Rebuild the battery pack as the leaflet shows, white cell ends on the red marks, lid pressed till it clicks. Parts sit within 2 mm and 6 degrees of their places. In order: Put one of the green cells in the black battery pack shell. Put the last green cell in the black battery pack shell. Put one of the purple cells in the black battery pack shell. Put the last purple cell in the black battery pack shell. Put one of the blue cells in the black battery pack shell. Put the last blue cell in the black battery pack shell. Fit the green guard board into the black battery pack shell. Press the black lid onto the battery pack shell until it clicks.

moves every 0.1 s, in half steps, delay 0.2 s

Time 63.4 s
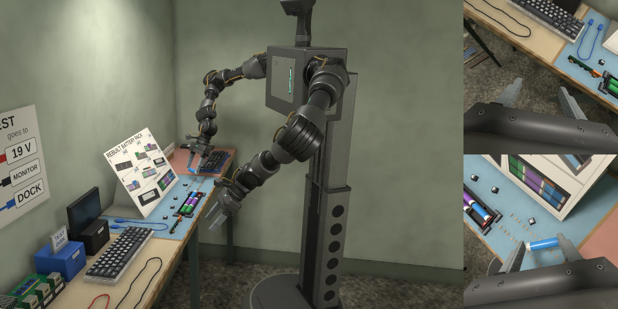C518 R453659672469589467426499567064e476561749 L481657533437577487479500598073e547566488

R517500438518422494500
R517498436518420498500
R517498438518420500500
R517500438518422504500
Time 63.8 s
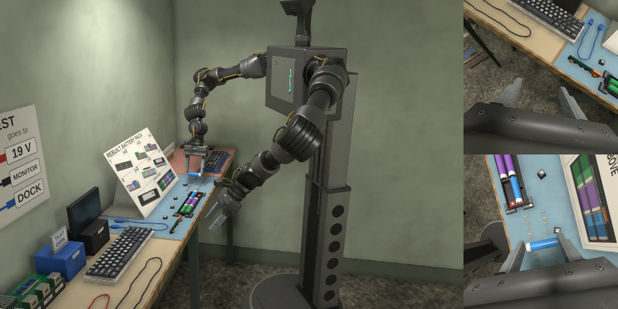C518 R456659659495594467401500515064e465557733 L481657533437577487479500598073e547566488

R517500436518422506500e466478373
R517498438516422508500e473474368
R517498438514422512500e486480376
R519500438512422514500e496484378
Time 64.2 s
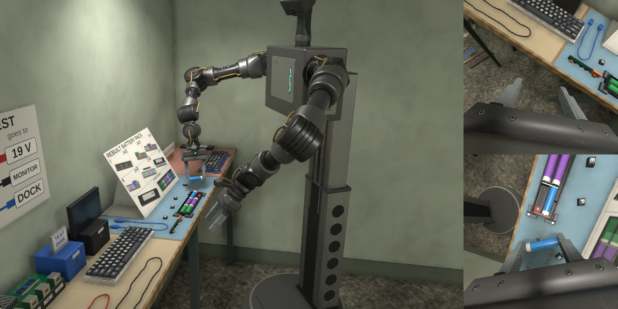C518 R460659645509598481410500456064e456554708 L481657533437577487479500598073e547566488

R519502440512424514500e504486384
R515504448508432514500e510492398
R511508456506444512500
R509514466504458508500
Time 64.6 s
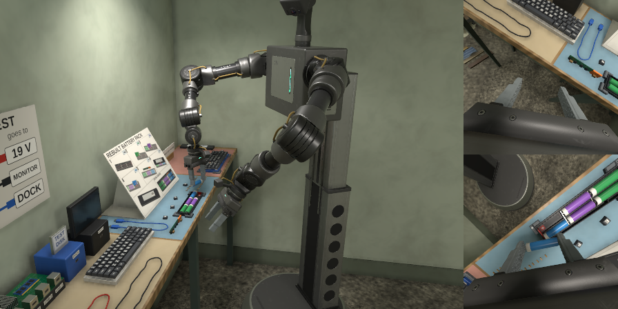C518 R463659632507600496449500414064e454550682 L481657533437577487479500598073e547566488

R508522480500474506500
R504520490500486504500
hold
hold
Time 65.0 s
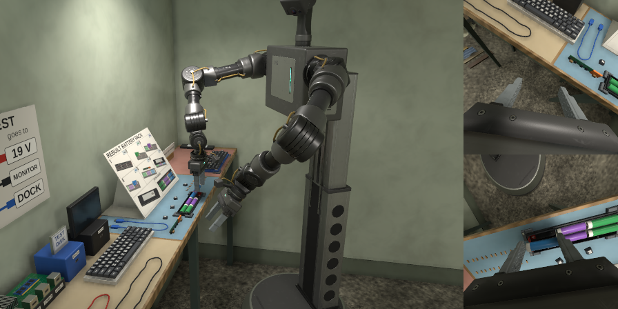C518 R466662624501600500479500402064e457550669 L481657533437577487479500598073e547566488

hold
hold
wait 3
R500512502
R500526502
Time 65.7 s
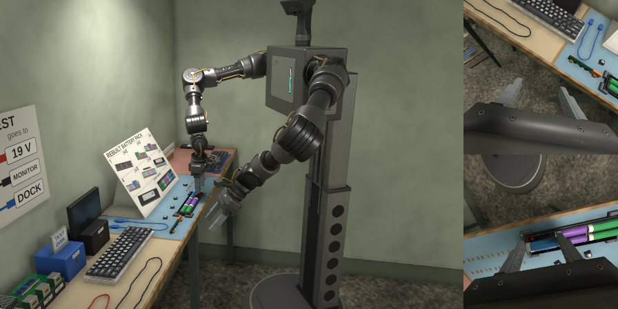C518 R466664624500600500481500402064e457551667 L481657533437577487479500598073e547566488

R502528502
R500522502
hold
hold
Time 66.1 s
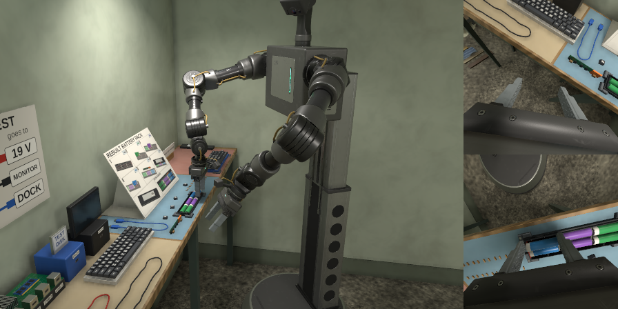C518 R466668624500600500481500402064e458554667 L481657533437577487479500598073e547566488

R500500500
hold
R502500500500498500510
R502500500500498500509
R500500500
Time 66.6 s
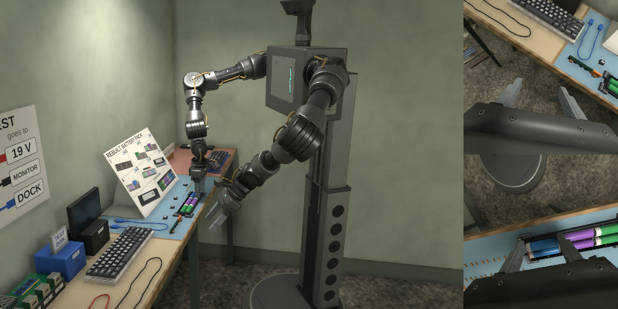C518 R466669624500600500481500402064e459556667 L481657533437577487479500598073e547566488

hold
R500496500500502500500
R498474494498508496500
R494452480498516490460
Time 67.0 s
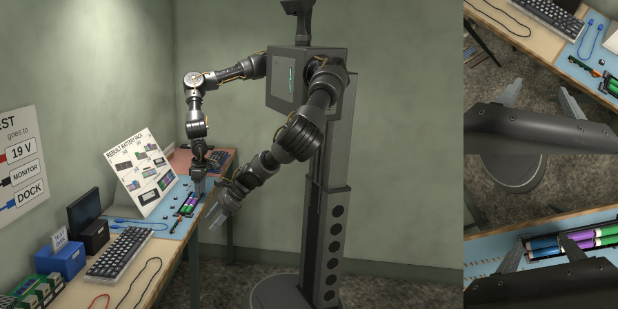C518 R466669624500600500482500402073e459555667 L481657533437577487479500598073e547566488

R487452452494536480460
R481464426487558470467
R474480410481570464500
R472494409475572464500
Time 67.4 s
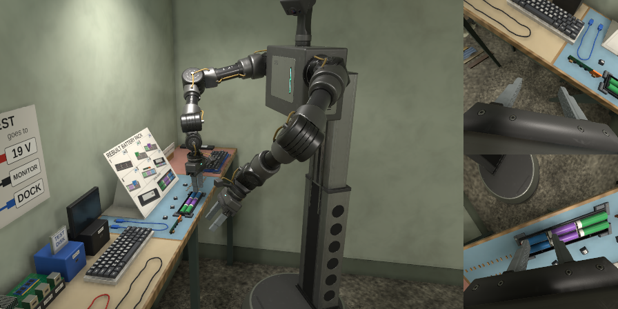C518 R464661617510599495463499407037e457552668 L481657533437577487479500598073e547566488

R474500406471574469500
R474500408468574475500
R474500408464574479500
R474500410460574485500
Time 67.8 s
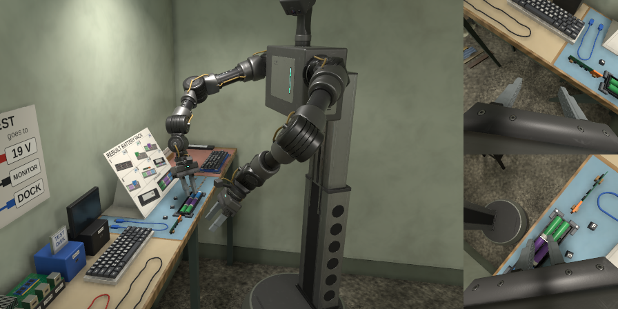C518 R459659600524593472425500434026e459560669 L481657533437577487479500598073e547566488

R474500410460572491500
R474502414460570495500
R479504426464560501500
R483508440470550503500
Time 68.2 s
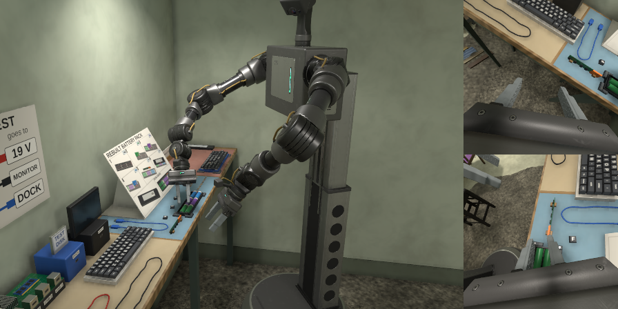C518 R453659578508576435401500488026e464575675 L481657533437577487479500598073e547566488

R489512458480534504500
R496518476488520504500
R498512488494510502500
R500504496
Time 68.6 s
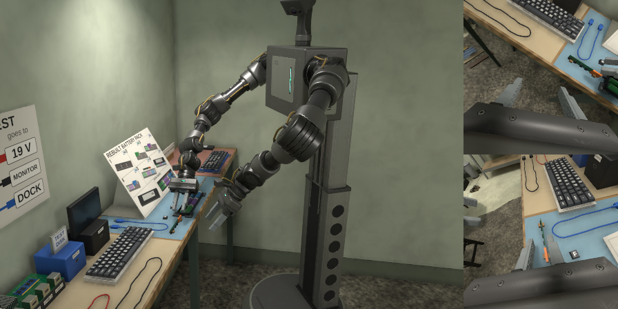C518 R449661567485563424402500520026e473589675 L481657533437577487479500598073e547566488

hold
hold
hold
hold
hold
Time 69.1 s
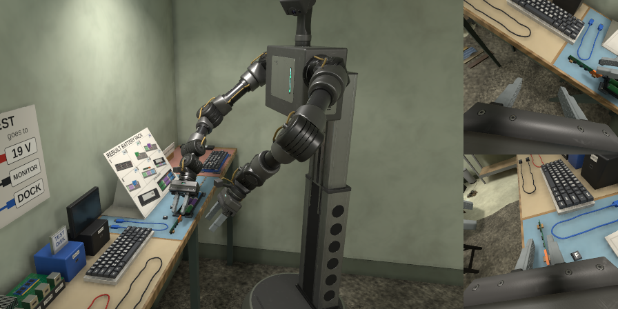C518 R449663566483562423403500522026e475592674 L481657533437577487479500598073e547566488

R496514486500498500500
R491530474500494500500
R493532470500494500500
R494524478500496502500
R498512488
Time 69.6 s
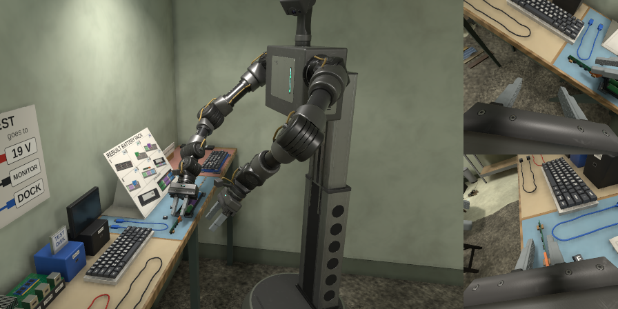C518 R449665564484562423402500521026e477592669 L481657534437577487479500598073e547566488

hold
hold
hold
hold
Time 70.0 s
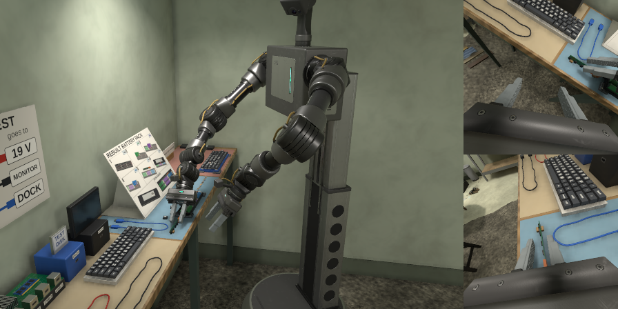C518 R448669560485561423402500519026e479593663 L481657533437577487479500598073e547566488

R500500498500498500474
R500500500
R500500500500500500500
hold
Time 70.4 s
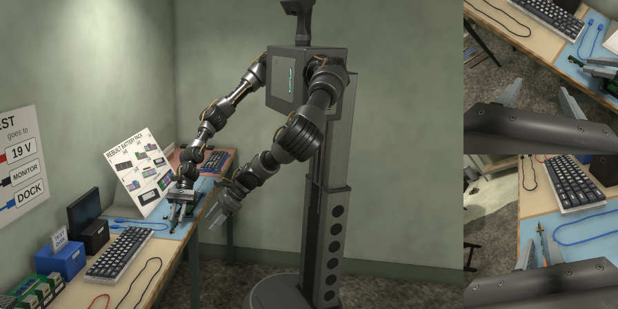C518 R448669560485561422402500518022e479593663 L481657533437577487479500598073e547566488

R500500502
hold
hold
hold
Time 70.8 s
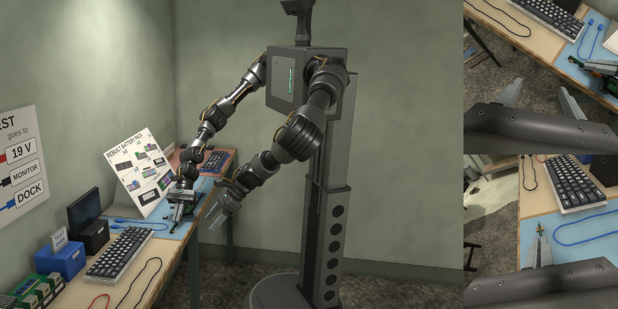C518 R448669560485561422402500518004e479593663 L481657533437577487479500598073e547566488

R500488500
R500474502
R500462510
R501458526
R505466560
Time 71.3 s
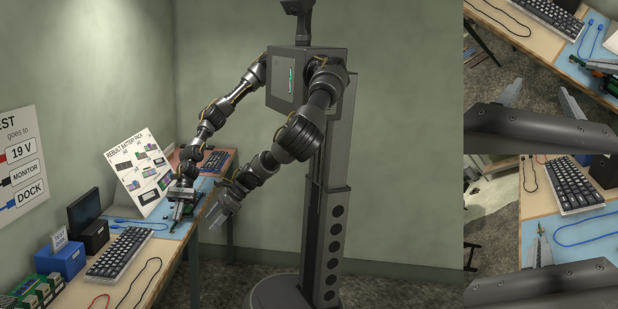C518 R448666560485561422402500518004e478592665 L481657533437577487479500598073e547566488

R506478594
R508490612
R508496618
R508500616
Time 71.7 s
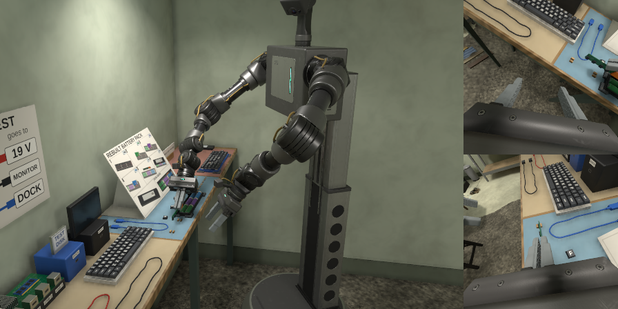C518 R448660569485562423402499519004e472589682 L481657533437577487479500598073e547566488

R510502608
R510508592
R505510572
R503514548
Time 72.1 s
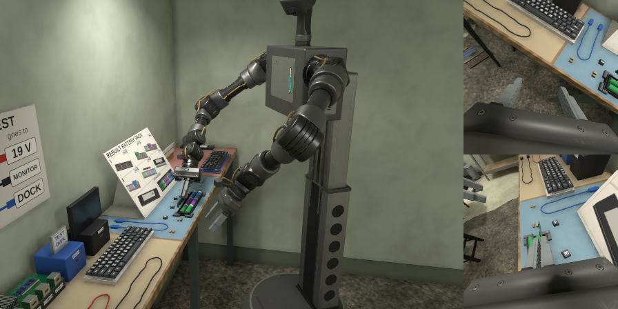C518 R450659596485562423402499518004e471588706 L481657533437577487479500598073e547566488

R503516526
R500512510
hold
hold
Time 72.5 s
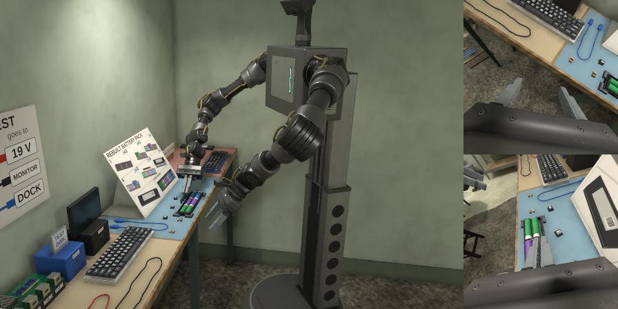C518 R451662608486561422402500518004e473588715 L481657533437577487479500598073e547566488

hold
hold
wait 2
R502508502
R502514502
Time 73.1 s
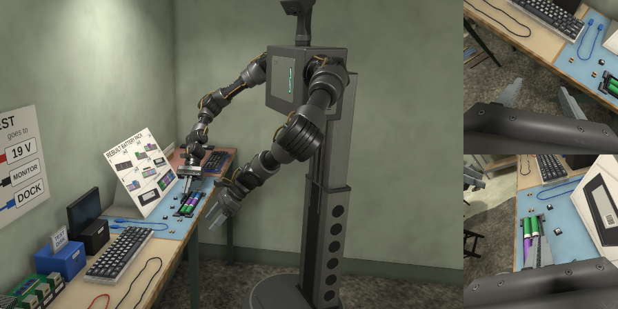C518 R451662608485561422402500518004e473588715 L481657533437577487479500598073e547566488

R502514504
R502512504
R500512502
R498510500
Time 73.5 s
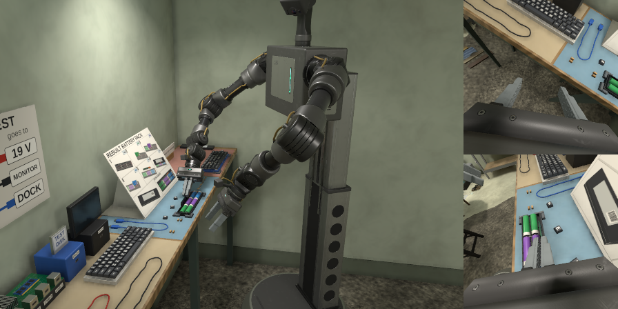C518 R451665608486561422402500518004e474589715 L481657533437577487479500598073e547566488

R496506496
R498504492
R498504494
R500504498
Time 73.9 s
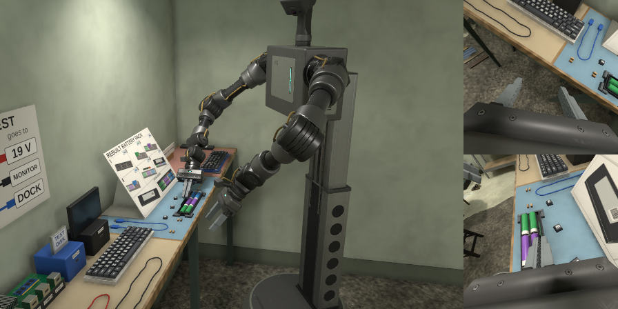C518 R451666608486562423402500518004e474590714 L481657533437577487479500598073e547566488

hold
hold
hold
R500500498500500500510
hold
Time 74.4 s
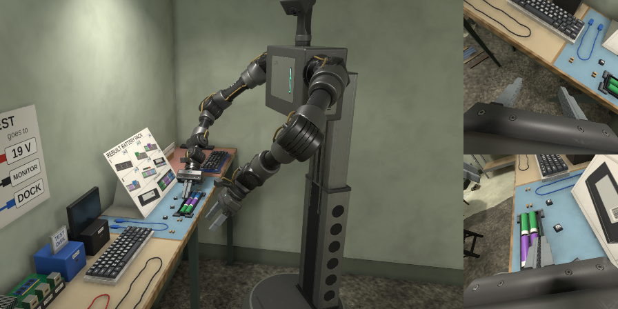C518 R451667608485562423402500518004e474590713 L481657533437577487479500598073e547566488

hold
hold
hold
hold
R500486508500502500500
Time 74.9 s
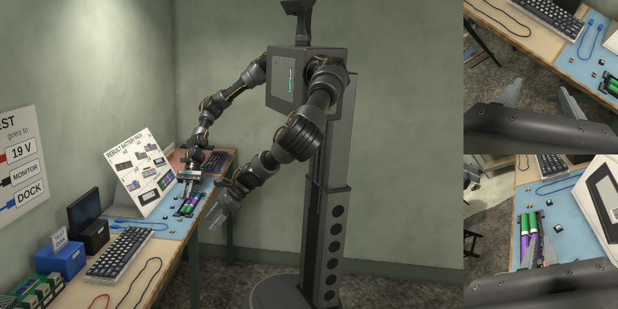C518 R451667607485562423402500518014e474590713 L481657533437577487479500598073e547566488

R500464518502504500500
R499456546504510498540
R496468588508520498540
R494482620512526496540
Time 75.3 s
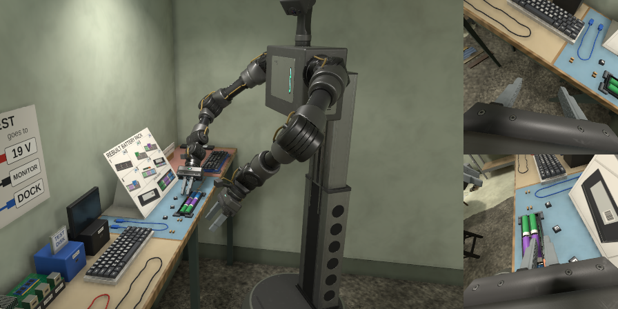C518 R450662610484562423402500521014e474589716 L481657533437577487479500598073e547566488

R497492632512528496540
R495500634512530496540
R495502632512530494540
R495500634512530492540
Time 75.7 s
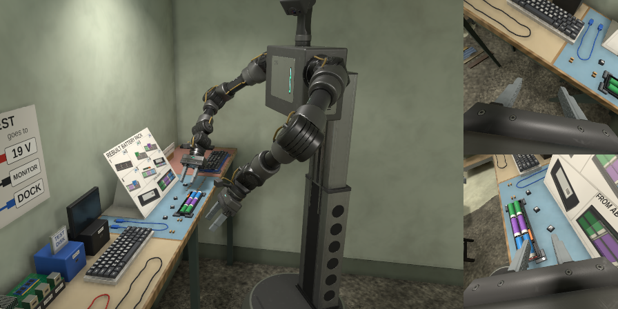C518 R450659632473568432407500537042e478582735 L481657533437577487479500598073e547566488

R495500632512530492539
R495502634512532492500e535454567
R495502636512530492500e535452561
R495500634510530492500e537450557
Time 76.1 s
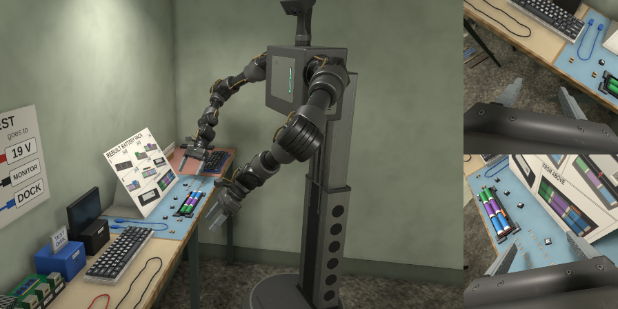C518 R448659664462576447419500559107e486574753 L481657533437577487479500598073e547566488

R495500636510530490500
R495500632510530490500
R493500634510530490500
R493500632508530490500
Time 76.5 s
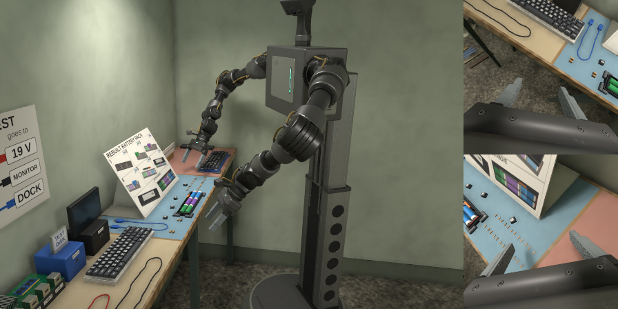C518 R447659694457582463435500576110e494563765 L481657533437577487479500598073e547566488

R495500634508530488500
R495500634508532488500
R495500634506532488500
R495500634506530488500
